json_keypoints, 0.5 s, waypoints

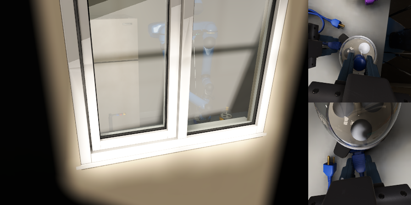R 372 7 33, -41 7 -91, 17 99 0, 26. L 287 36 136, -5 -31 -95, -98 19 -1, 26. Base. Camera 2072 -1176 1094, -85 36 -39, 39 92 0
{"right": {"points": [421.3, -1.0, 141.7, 368.0, -15.5, 32.7, 375.7, 29.8, 32.7]}, "left": {"points": [293.1, 73.2, 250.5, 264.3, 40.7, 136.3, 309.9, 32.0, 136.7]}, "base": [0.0, 0.0, 0.000]}

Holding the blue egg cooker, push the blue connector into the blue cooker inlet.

{"right": {"points": [408.3, 0.7, 138.8, 354.0, 0.2, 31.3, 357.3, 20.0, 31.4]}, "left": {"points": [291.8, 73.2, 232.9, 279.3, 37.0, 118.8, 298.9, 33.3, 119.6]}, "base": [0.0, -0.1, 0.000]}
